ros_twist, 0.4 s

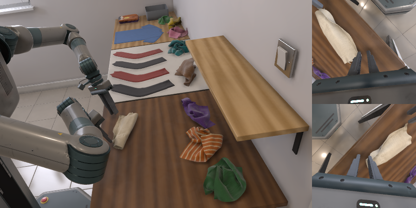R 423 26 792, 29 22 -93, 73 57 37, 28. L 448 258 793, 29 -22 -93, -73 58 -37, 20. Base. Camera 643 -810 1528, 2 83 -56, 99 -10 -11

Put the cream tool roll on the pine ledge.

right_twist: {linear: {x: 0.003, y: -0.023, z: 0.016}, angular: {x: 0.13, y: 0.21, z: -0.29}}
right_gripper: {position: 0.035}
left_twist: {linear: {x: 0.004, y: 0.027, z: 0.016}, angular: {x: -0.14, y: 0.23, z: 0.26}}
left_gripper: {position: 0.023}
cmd_vel: {linear: {x: 0.000, y: 0.000}, angular: {z: 0.000}}
